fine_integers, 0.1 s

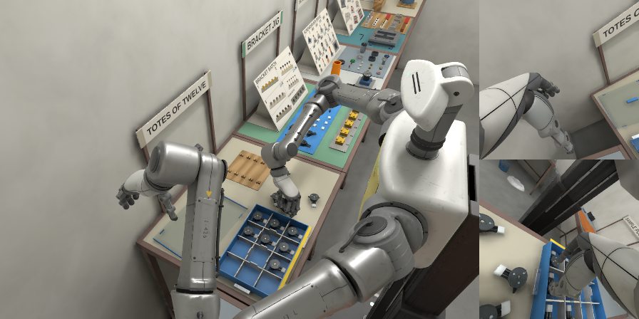R 380 -113 79, 7 26 -96, -91 42 4, 30, tips 13 18 134, 16 83 136, 7 47 80, -11 44 71. L 601 306 490, 0 0 -100, -100 0 0, 104, tips 9 10 133, 25 -112 135, 6 -113 135, -11 -113 131. Base. Camera 185 668 1133, 32 -64 -70, -91 -41 -3
37968,-11270,7938,-15677,24720,2652,3041,1328,1823,13385,1644,8283,13560,662,4685,7990,-1060,4362,7136,60138,30591,49011,22198,-22187,3,10370,877,990,13309,2492,-11246,13485,644,-11256,13531,-1139,-11329,13127,0,0,0

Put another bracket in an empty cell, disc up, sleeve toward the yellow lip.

38525,-15369,7219,-11502,26105,2495,3038,1374,1807,13390,1641,8201,13561,662,4693,7949,-1059,4362,7146,60105,30573,49022,22213,-22191,-29,10370,877,991,13309,2492,-11246,13485,644,-11256,13531,-1140,-11329,13127,7,18,-1
